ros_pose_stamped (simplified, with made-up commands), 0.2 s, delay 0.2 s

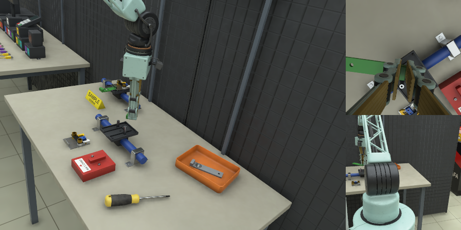R 878 -333 135, 1 0 -100, -90 -43 -1, 11. Base. Camera 87 -854 651, 81 36 -47, 48 -86 16
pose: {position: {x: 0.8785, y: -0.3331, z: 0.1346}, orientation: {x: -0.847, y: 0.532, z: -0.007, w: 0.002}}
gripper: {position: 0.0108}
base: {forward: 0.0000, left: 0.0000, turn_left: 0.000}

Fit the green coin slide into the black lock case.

pose: {position: {x: 0.8127, y: -0.3078, z: 0.1419}, orientation: {x: -0.686, y: 0.727, z: -0.001, w: -0.001}}
gripper: {position: 0.0003}
base: {forward: 0.0001, left: 0.0002, turn_left: 0.000}
